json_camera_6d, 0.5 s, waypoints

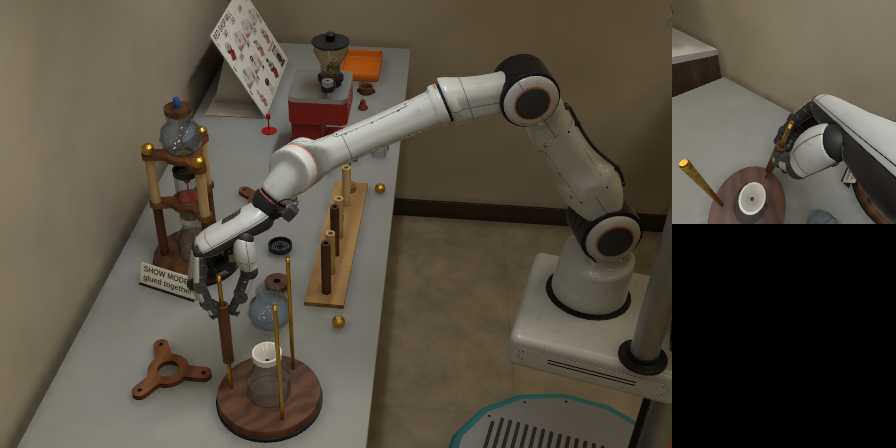R -204 149 1506, -2 96 29, -100 0 -6, 12, tips 22 50 176, 34 84 178, 8 82 177, -15 61 79, -31 59 72. Base. Camera 1244, -1 -81 -59
{"arm": {"position": [-0.204, 0.149, 1.506], "rotation": [0.061, 0.287, -0.956, -0.998, -0.003, -0.065], "gripper": 0.012, "thumb": [0.022, 0.050, 0.176], "index": [0.034, 0.084, 0.178], "middle": [0.008, 0.082, 0.177], "ring": [-0.015, 0.061, 0.079], "little": [-0.031, 0.059, 0.072]}, "base": [0.000, 0.000, 0.000]}

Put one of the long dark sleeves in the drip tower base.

{"arm": {"position": [-0.202, 0.208, 1.548], "rotation": [0.060, 0.237, -0.970, -0.998, -0.005, -0.063], "gripper": 0.000, "thumb": [0.025, 0.065, 0.171], "index": [0.031, 0.074, 0.174], "middle": [0.009, 0.077, 0.176], "ring": [-0.015, 0.061, 0.079], "little": [-0.030, 0.059, 0.072]}, "base": [0.000, 0.000, 0.000]}
